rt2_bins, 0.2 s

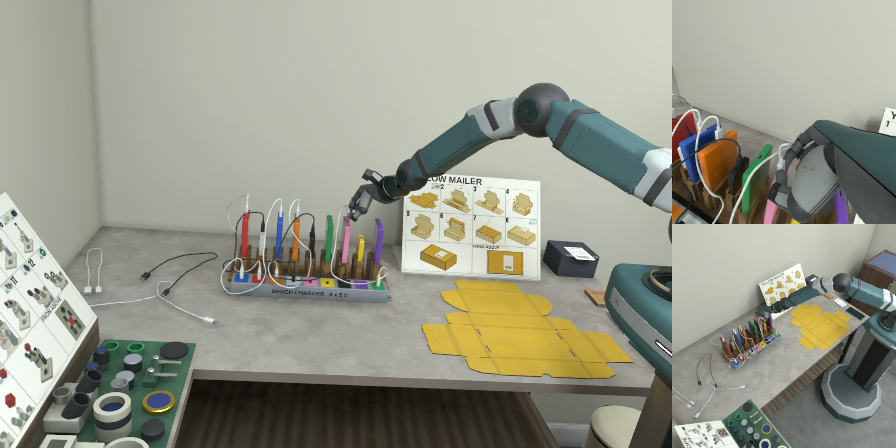R 533 -620 191, 52 -3 -85, 3 -100 5, 2, tips 18 35 106, 18 59 108, 6 45 63. Base. Camera 695 742 707, -9 -93 -37, -99 6 10

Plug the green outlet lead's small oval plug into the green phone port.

0 147 128 129 122 124 133 254 128 128 128 128 128 128 128 128 128 128 128 128
